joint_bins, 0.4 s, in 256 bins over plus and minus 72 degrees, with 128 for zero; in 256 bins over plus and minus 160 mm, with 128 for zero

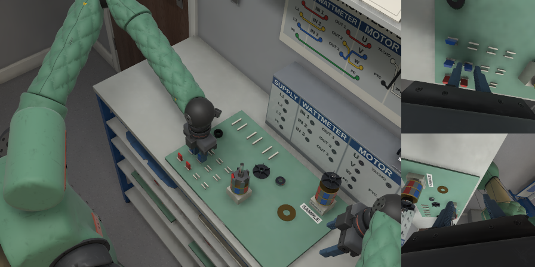R joints -36 112 47 107 136 -94 88, 618 -424 211, -27 37 -89, -81 -59 0, 68. L joints 121 36 -116 130 -75 69 -88, 548 62 45, 0 0 -100, 10 -99 0, 28. Torso joints 512. Camera 94 -678 1246, 33 53 -78, 85 -53 0

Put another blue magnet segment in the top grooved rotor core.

128 128 128 128 128 128 128 158 128 128 128 128 128 128 128 38 128
